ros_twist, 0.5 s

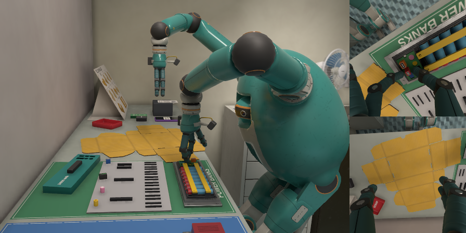R 465 -130 211, 0 0 -100, 0 100 0, 126, tips 0 -75 146, 12 74 147, -12 74 147. L 382 198 39, -1 -2 -100, 54 84 -2, 61, tips 0 18 146, 12 -106 126, -12 -15 146. Base. Camera 538 1155 386, -11 -97 -22, -99 10 3

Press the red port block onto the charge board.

right_twist: {linear: {x: 0.000, y: 0.000, z: 0.000}, angular: {x: 0.00, y: 0.00, z: 0.00}}
right_gripper: {position: 0.126}
right_thumb: {thumb_x: 0.000, thumb_y: 0.000, thumb_z: 0.000}
right_index: {index_x: 0.000, index_y: 0.000, index_z: 0.000}
right_middle: {middle_x: 0.000, middle_y: 0.000, middle_z: 0.000}
left_twist: {linear: {x: 0.002, y: 0.001, z: 0.014}, angular: {x: 0.00, y: 0.00, z: 0.00}}
left_gripper: {position: 0.058}
left_thumb: {thumb_x: 0.000, thumb_y: -0.002, thumb_z: 0.000}
left_index: {index_x: 0.000, index_y: 0.005, index_z: 0.006}
left_middle: {middle_x: 0.000, middle_y: 0.000, middle_z: 0.000}
cmd_vel: {linear: {x: 0.000, y: 0.000}, angular: {z: 0.000}}
